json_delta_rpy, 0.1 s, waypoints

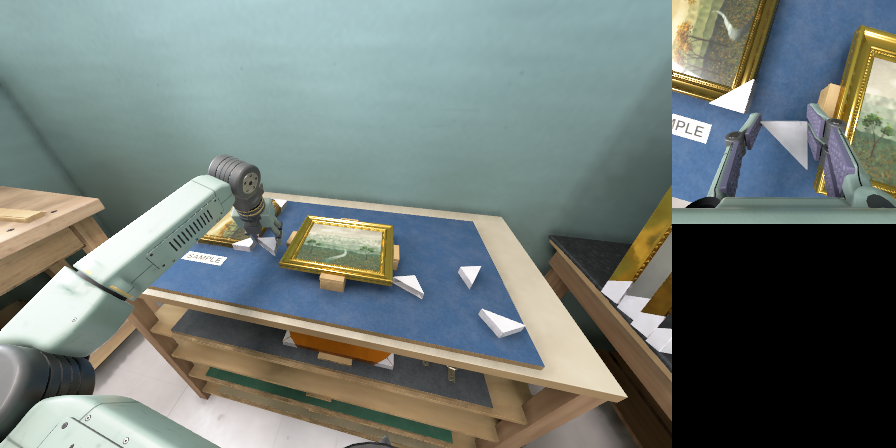R 639 393 85, 38 17 -91, 41 -91 0, 57. Base. Camera 238 32 481, 77 29 -57, 36 -93 0

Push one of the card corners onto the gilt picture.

{"arm": {"position": {"x": 22.5, "y": 0.0, "z": 26.0}, "rotation": {"roll": -1.4, "pitch": 1.2, "yaw": 10.0}, "grip": 0.47}, "base": {"forward": 0.3, "left": 0.4, "turn_left": 0.0}}
